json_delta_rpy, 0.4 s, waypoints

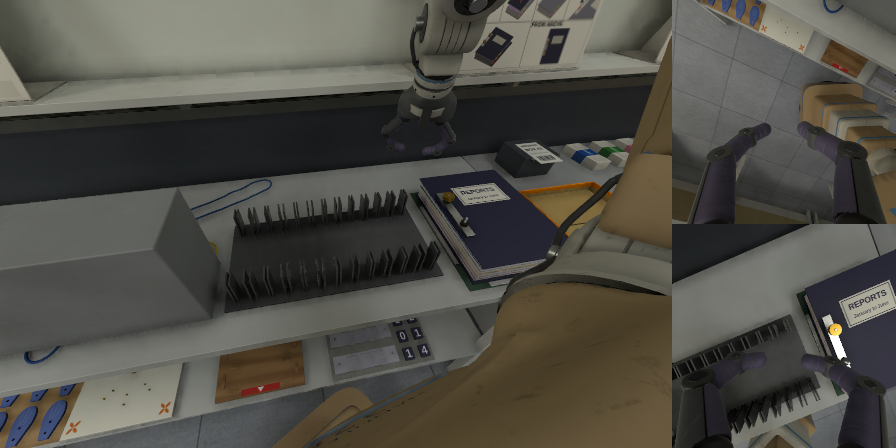R 376 -459 205, 20 -23 -95, -77 -63 -1, 35, tips 0 -26 130, 0 25 130. L 317 409 224, 0 0 -100, 0 -100 0, 30, tips 0 24 146, 0 -23 147. Base. Head -37 46. Camera 92 -49 480, 56 -41 -72, -60 -80 0

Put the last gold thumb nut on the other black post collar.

{"right": {"position": {"x": 0.9, "y": -0.3, "z": -0.6}, "rotation": {"roll": 0.1, "pitch": 0.0, "yaw": -0.1}, "thumb": {"thumb_x": 0.0, "thumb_y": -0.2, "thumb_z": 0.0}, "index": {"index_x": 0.0, "index_y": 0.1, "index_z": -0.1}}, "left": {"position": {"x": 0.9, "y": -0.3, "z": -0.2}, "index": {"index_x": 0.0, "index_y": -0.3, "index_z": 0.1}}, "base": {"forward": 22.7, "left": 33.7, "turn_left": 1.4}, "head": {"pan": 0.1, "tilt": -0.1}}
